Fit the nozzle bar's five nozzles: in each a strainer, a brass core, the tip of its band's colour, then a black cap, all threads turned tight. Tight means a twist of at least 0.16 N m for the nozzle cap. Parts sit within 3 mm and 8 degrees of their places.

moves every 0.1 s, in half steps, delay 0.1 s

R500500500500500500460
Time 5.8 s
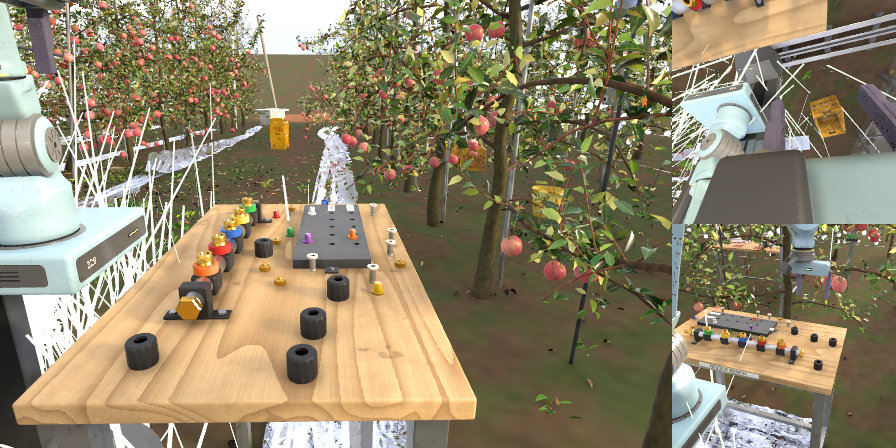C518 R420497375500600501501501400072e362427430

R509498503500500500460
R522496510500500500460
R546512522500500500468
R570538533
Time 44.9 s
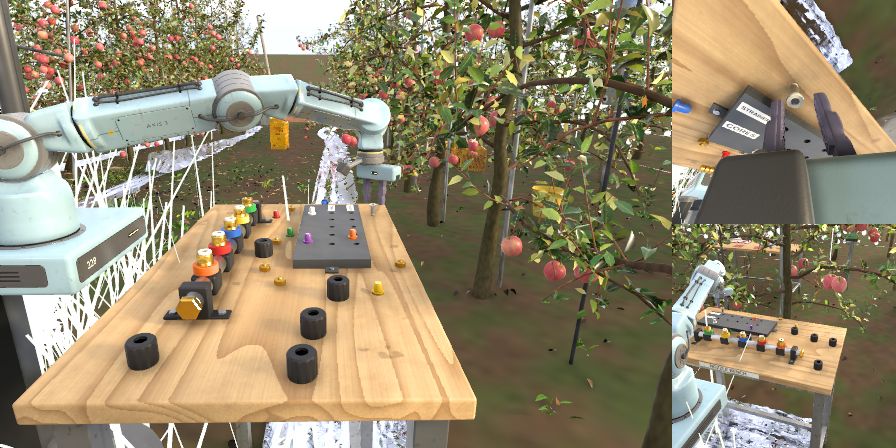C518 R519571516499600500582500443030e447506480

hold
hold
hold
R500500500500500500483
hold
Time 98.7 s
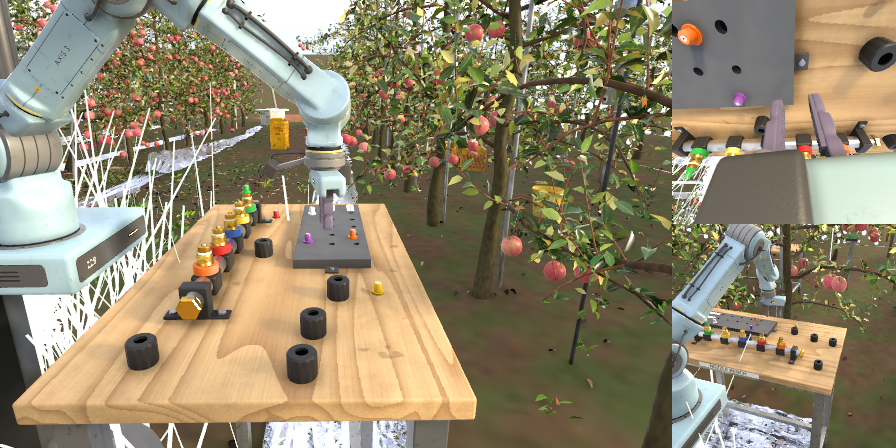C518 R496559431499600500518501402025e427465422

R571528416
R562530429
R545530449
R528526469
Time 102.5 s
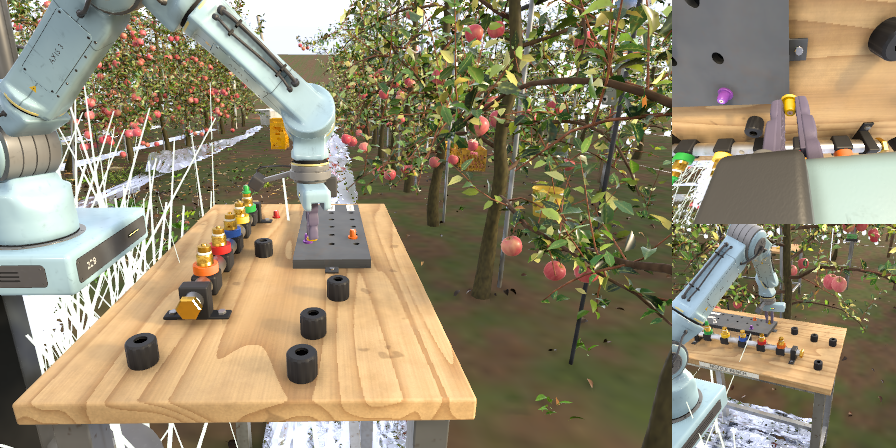C518 R485563434500600500519500402012e424462421

R414470576
R415470578e452446535
R417470577
R416472575501502502500
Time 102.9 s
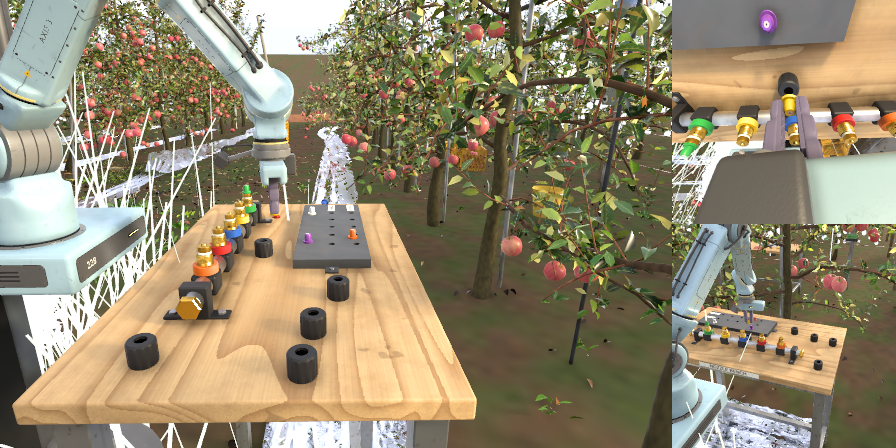C518 R467556450500600500519500402012e413448429

R423476569
R434484559
R452496543
R469506528
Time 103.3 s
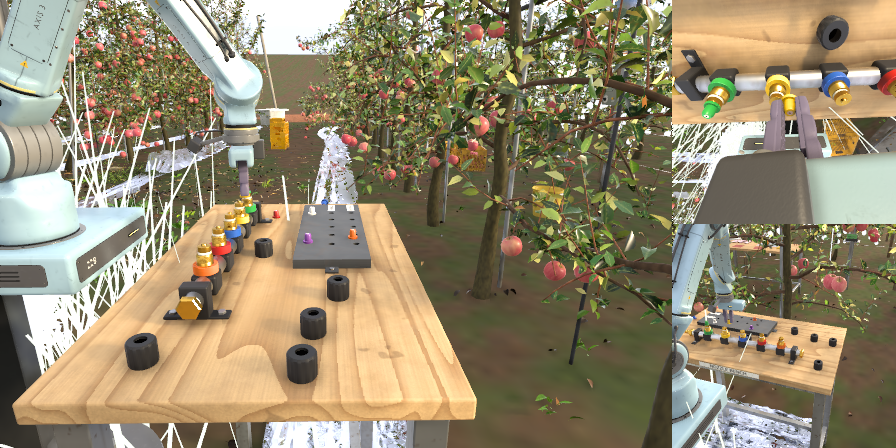C518 R451551464499600500518500402012e404439438

R485506513
R495502506
hold
hold
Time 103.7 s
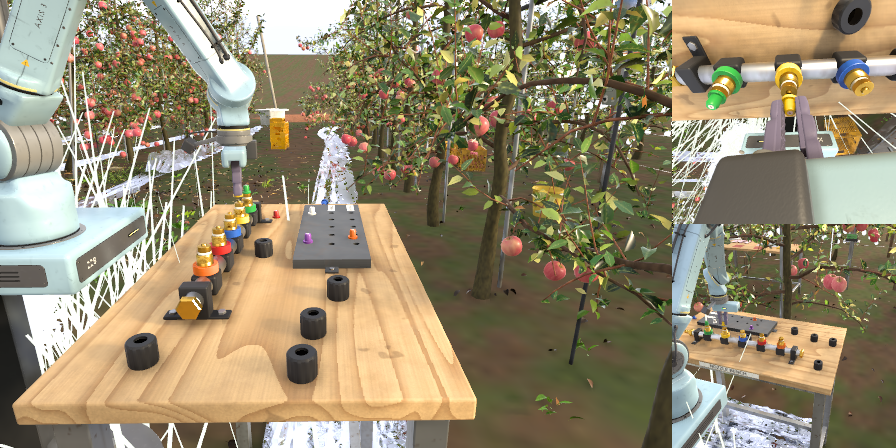C518 R448552467499600500518500402012e403438441

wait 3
R500502500
R500504500
R502508499
R502508499
R500508500
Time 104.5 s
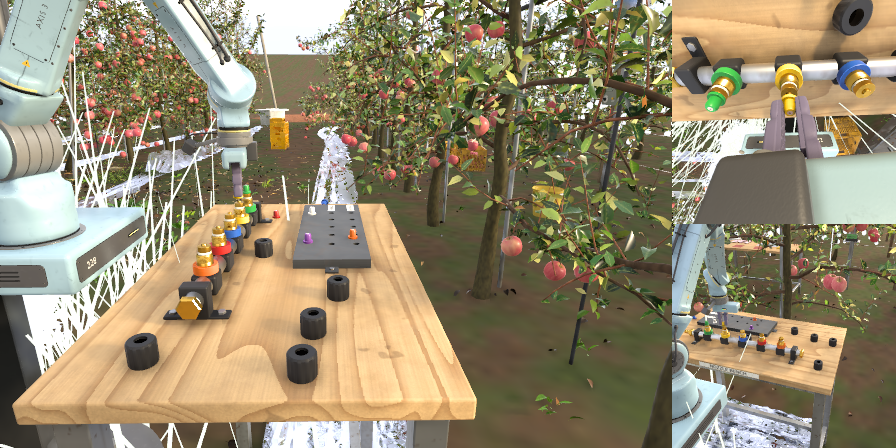C518 R448553467499600500518501402012e403439441

R498508501
R500508500
R501506502
R501504502
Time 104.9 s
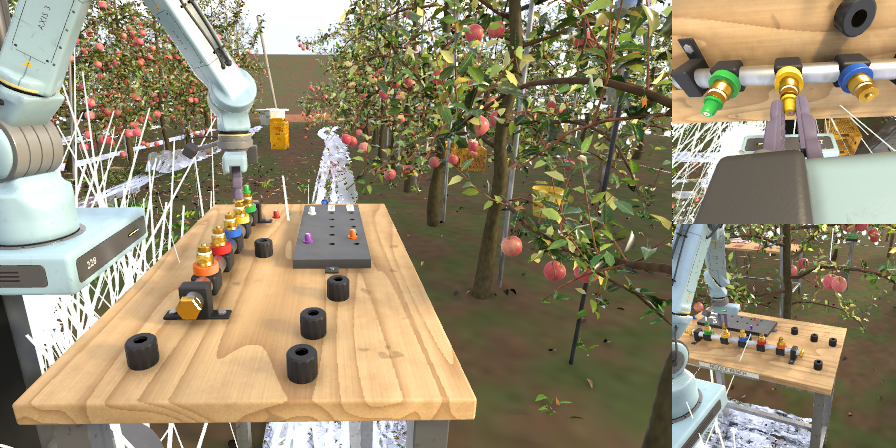C518 R448555467499600500518500402012e405440441

hold
hold
hold
R500500500500500500510
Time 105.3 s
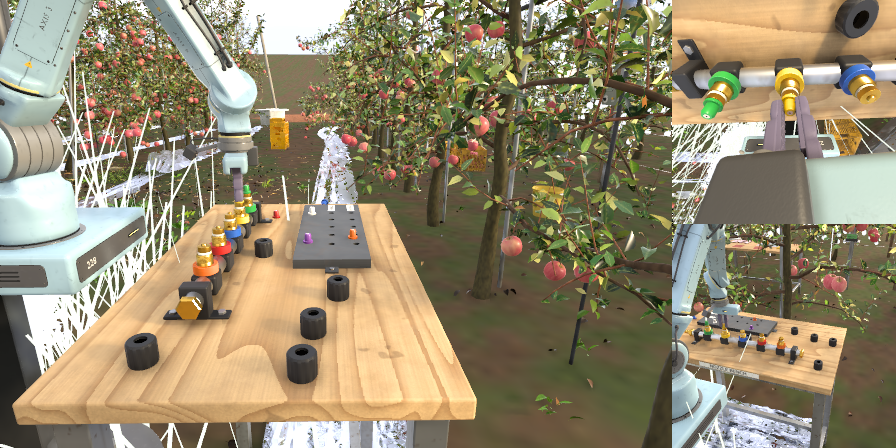C518 R448555467499600500518500402012e405440441

hold
hold
hold
hold
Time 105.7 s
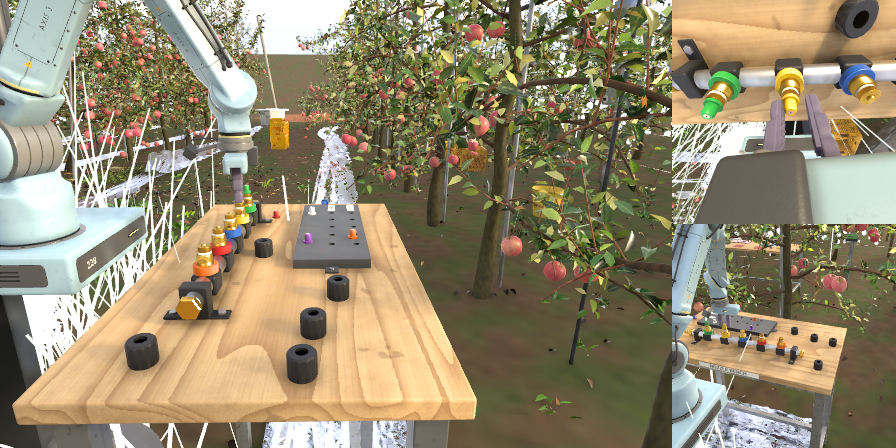C518 R448555467499600500518500402022e405440441

hold
R499496502
R499490504
R502474508501498498503
R509462516501492498500
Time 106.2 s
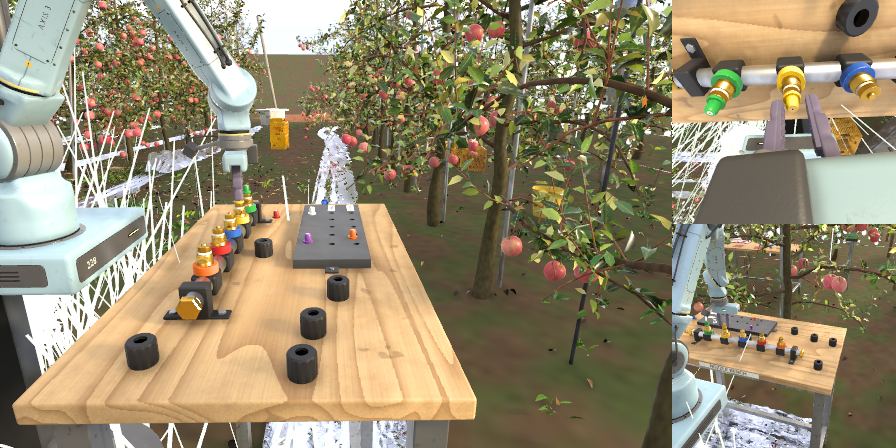C518 R448554468499600500518501402022e404439441

R528466546501480498500
R549484581501466496500
R562504603502454493500
R563514606503448491500
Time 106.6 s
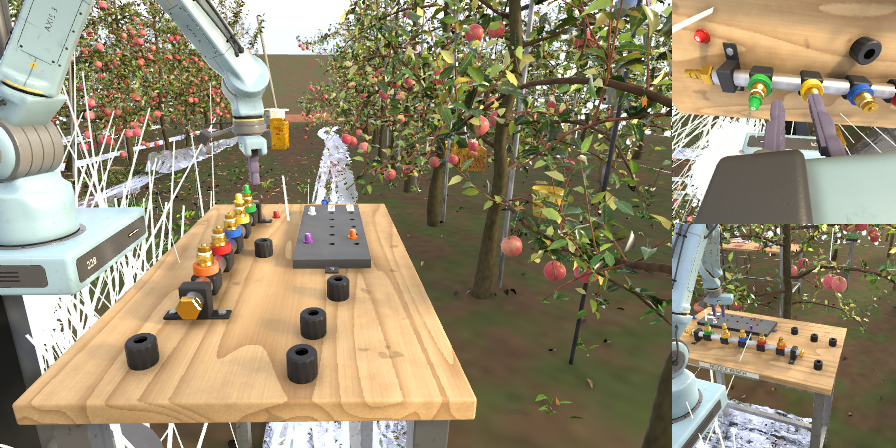C518 R456548480502600502536501407025e405439444

R566520608506442492500e573554526
R566522610508438491500e574562526
R564524610508438491500e572566531
R562522611508438491500
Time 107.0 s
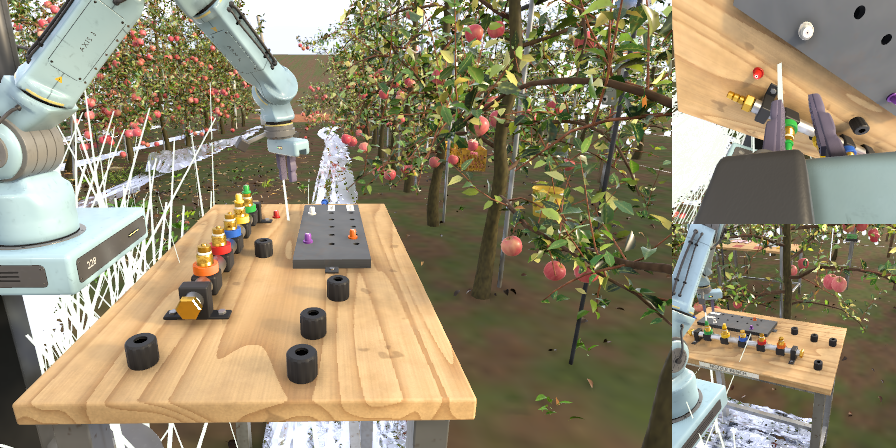C518 R470553503506599508572501431025e420451451

R564526610510440493500
R561534605511444495500
R550544590509454495500
R538552572508464498500
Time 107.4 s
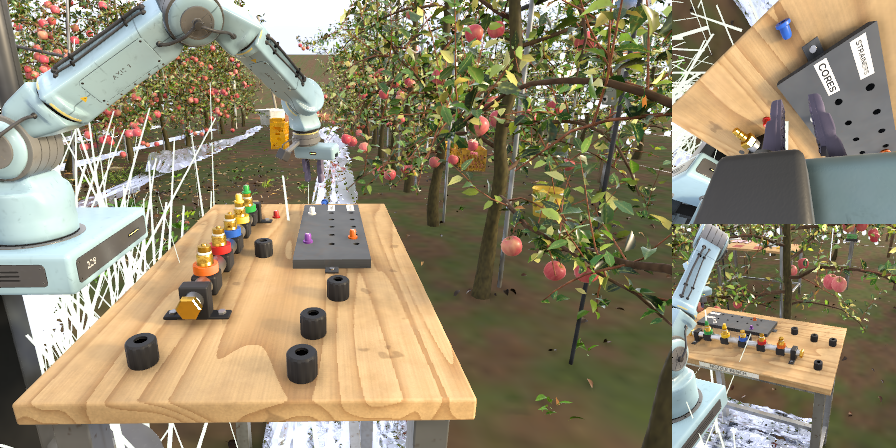C518 R483559526505598517595501468025e435468460

R524554547504476499500
R514548525504484499500
R505526511
R501508502
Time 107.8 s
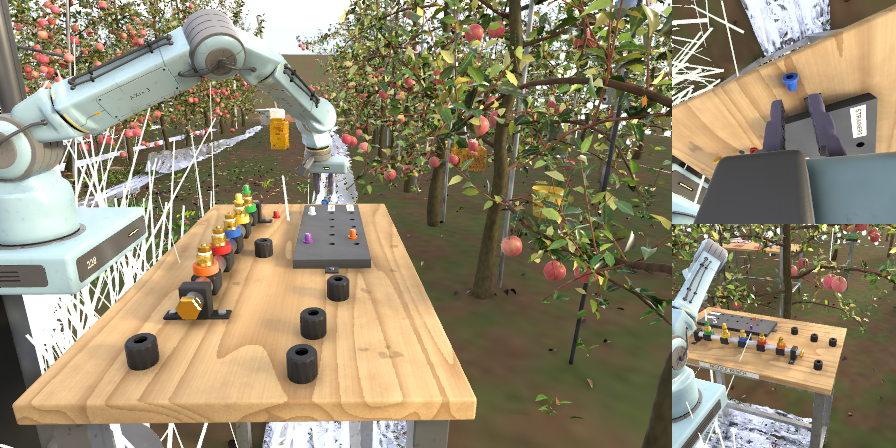C518 R487569535502598521599501484025e442481467

hold
hold
hold
hold
R501518504
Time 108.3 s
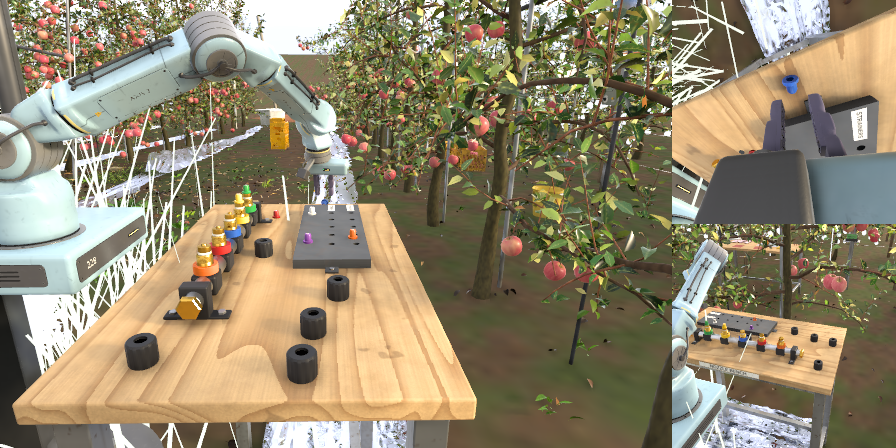C518 R487570536503598521599501484025e442482467

R504534507
R506538507
R506528505
R503514503
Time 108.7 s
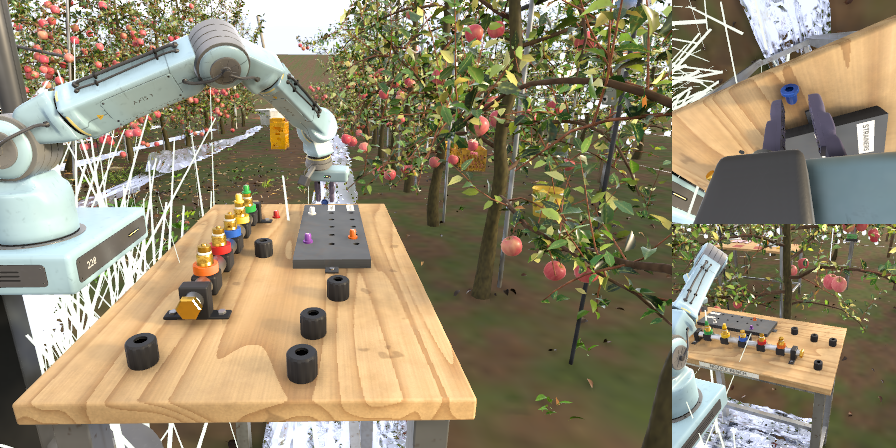C518 R488575537502598521599501484025e444486468

R501506502
hold
hold
R500500500499500498484
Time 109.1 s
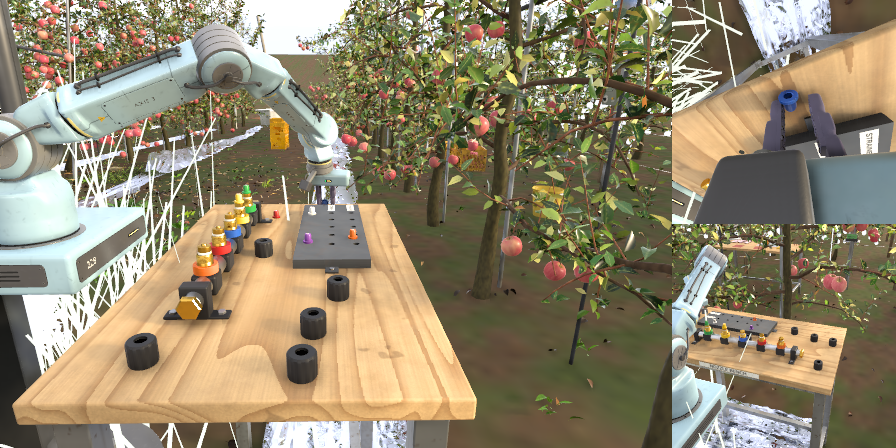C518 R488577537503598521599501484025e444487469

hold
hold
hold
R500500500500500500495
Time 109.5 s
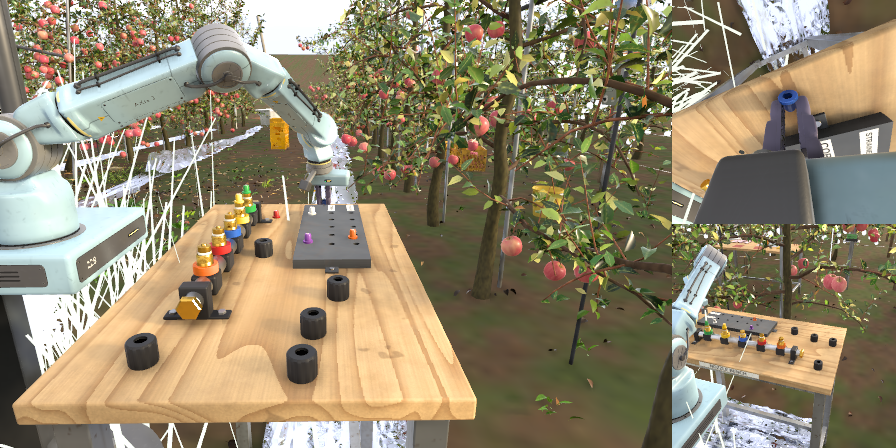C518 R488577537503598521599500484012e444487469

hold
hold
R500500500500500500504
hold
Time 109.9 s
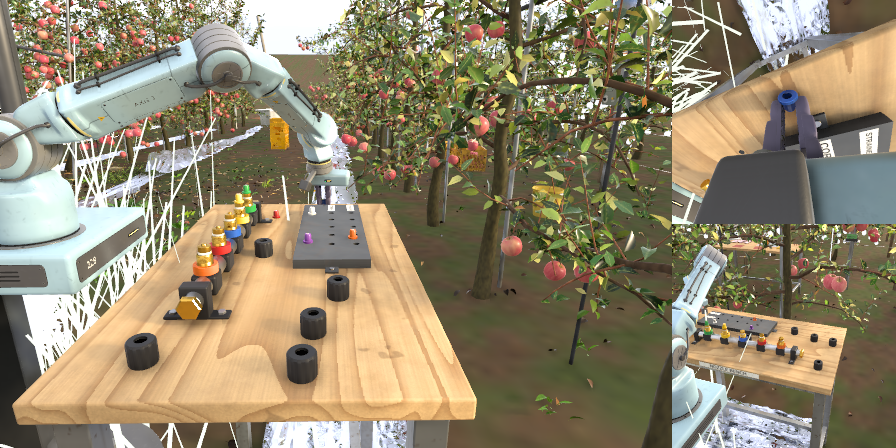C518 R488577537503598521599500484012e444487469

hold
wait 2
R498480492494502502500e496490495
R491460478489504503500e488470495
R479452444475512506500e475446499
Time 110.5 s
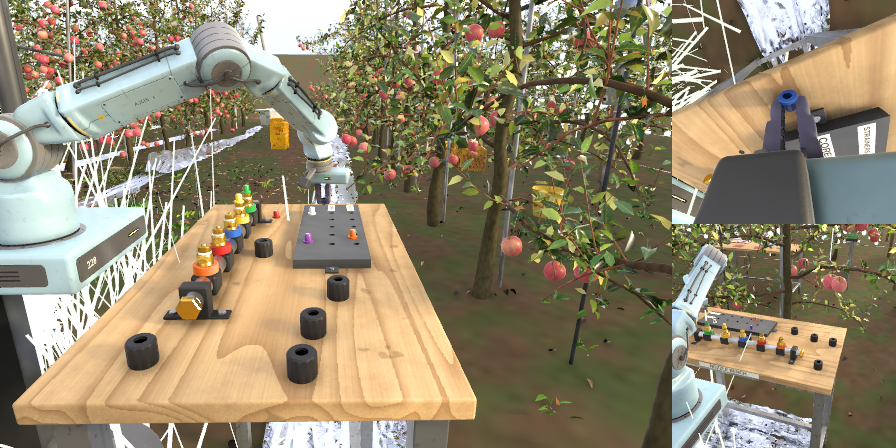C518 R488575536503598518598501483012e444486469

R465458410459518510500
R454466387446524516500
R448472376437528521500
R448474374433530526500
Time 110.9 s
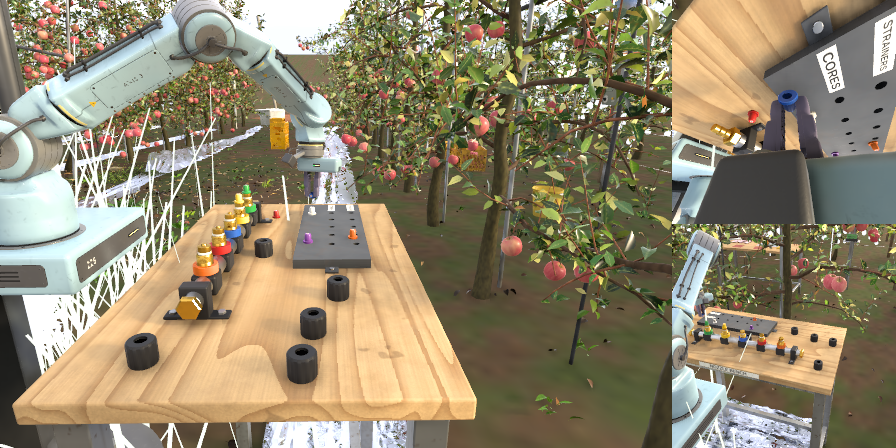C518 R480566516494599487595501468012e437474469

R446472374430530531500
R444472375430532538500e500512529
R443470377431534541500e509524522
R443468379434532545500e514530519
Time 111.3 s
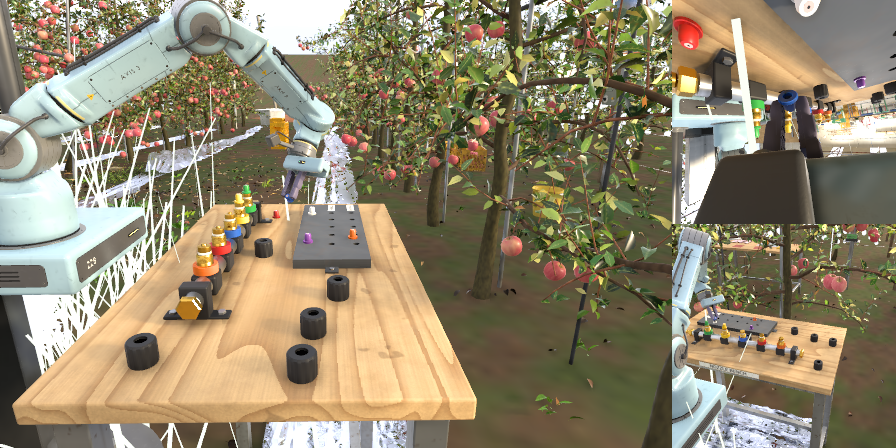C518 R468560489464577446584502446012e434471475

R444466381438532550500
R445466385444530550500
R448470388452528548500
R451474400461524543500
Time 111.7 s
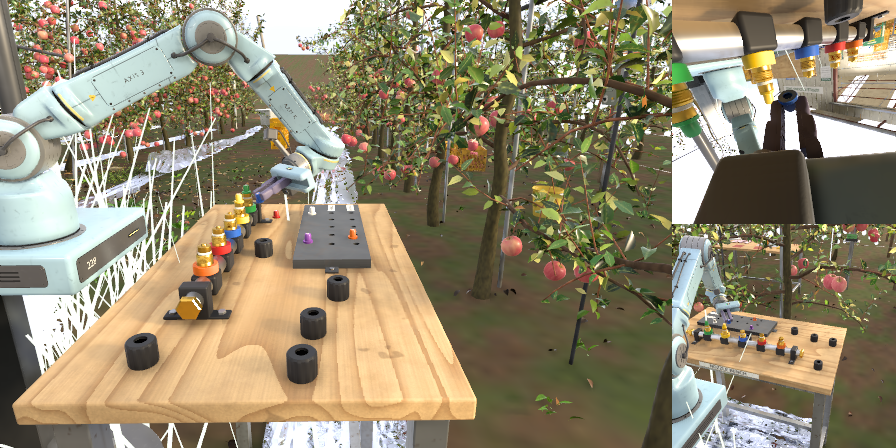C518 R456553464431531434569502428012e437477478

R459482410469520536500
R470494434480514525500
R481506456488508516500
R491506478
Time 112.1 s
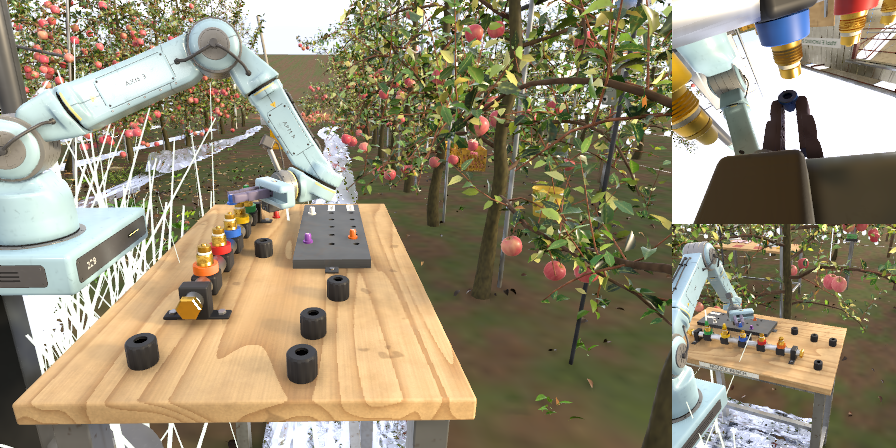C518 R448550447419501441559501419012e440482477

hold
hold
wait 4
R500502500
R500506500
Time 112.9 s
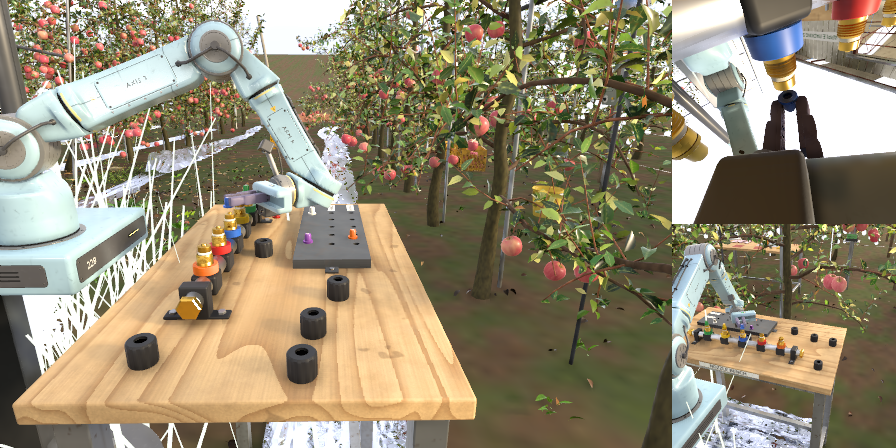C518 R447550445419499442558501419012e441484476

R502508501
R502508501
R500508500
R499510498
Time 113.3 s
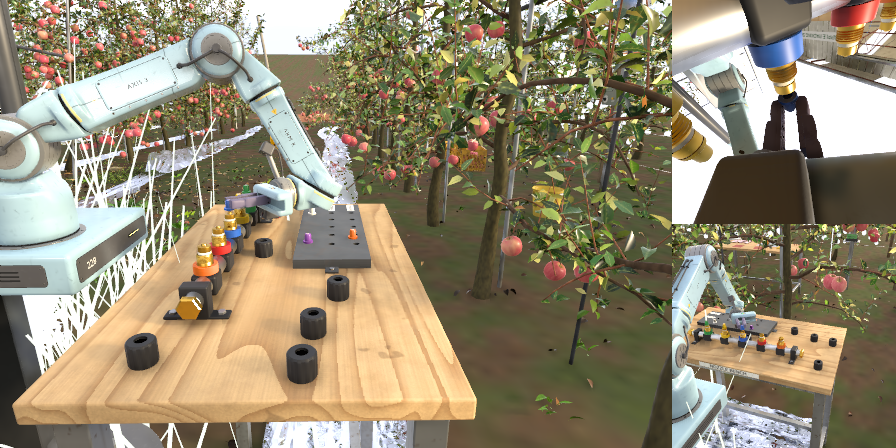C518 R448552445419499442558501419012e442485476

R500510500e505506490
hold
R498504501
hold
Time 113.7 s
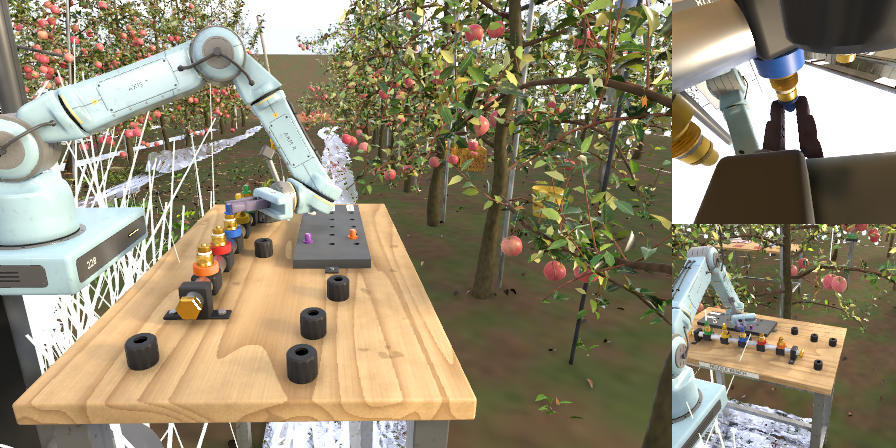C518 R448553445419499442558501419012e442486475

hold
R500500500
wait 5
R500500500500500500510
hold
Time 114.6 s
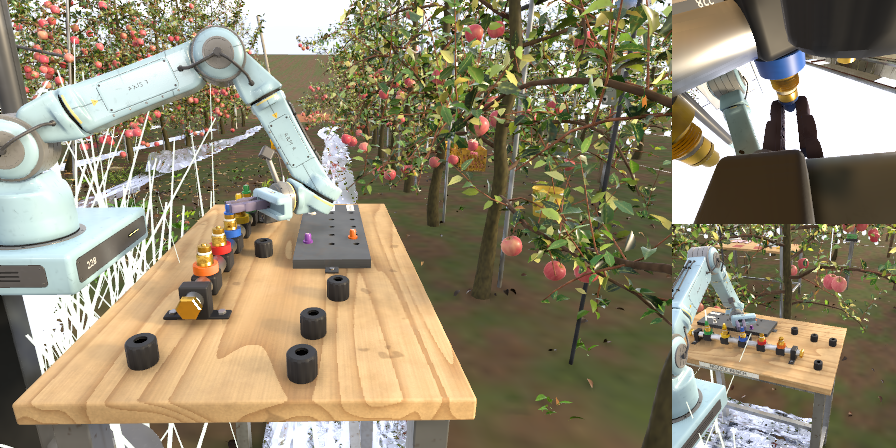C518 R447554445419499442558501419012e442486475

hold
hold
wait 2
R499496502
R499490502500500500503
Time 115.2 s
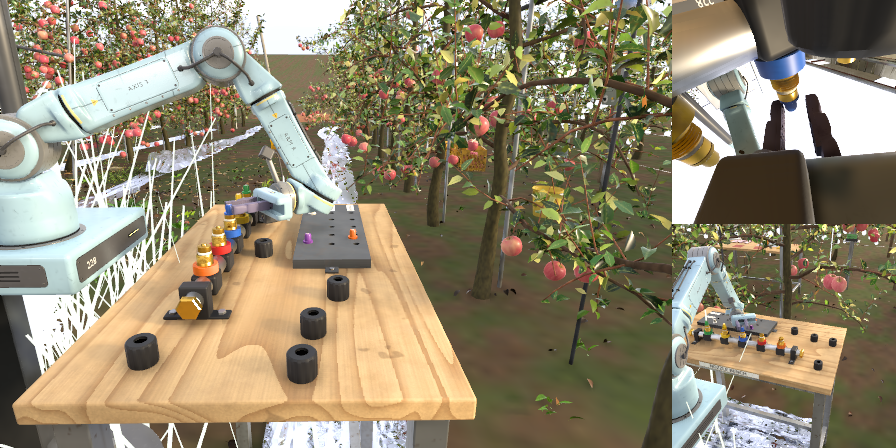C518 R447554445419499442558501419022e442486475

R499476504
R502464512503500495500
R505466544513500481500
R509476579525500465500
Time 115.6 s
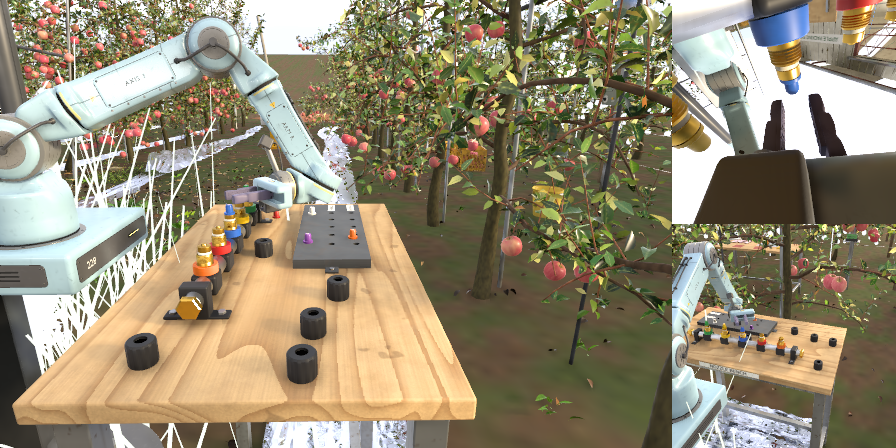C518 R447548448419503442558501419025e440482476

R512492603534500452500
R515506612540500444500
R518514616544502439500
R519516611544502439500
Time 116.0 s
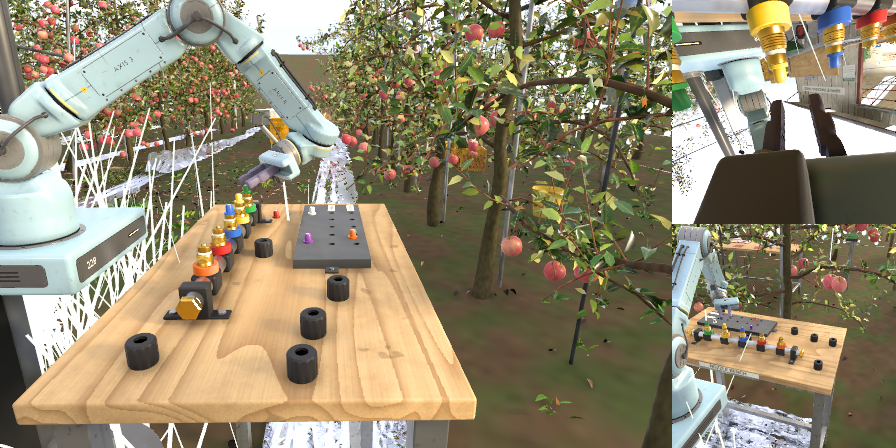C518 R451547470428546448559501419025e433469474

R520516609545502441500e465448479
R519516607543502441500e465454479
R520520601542502444500
R518532595538500447500
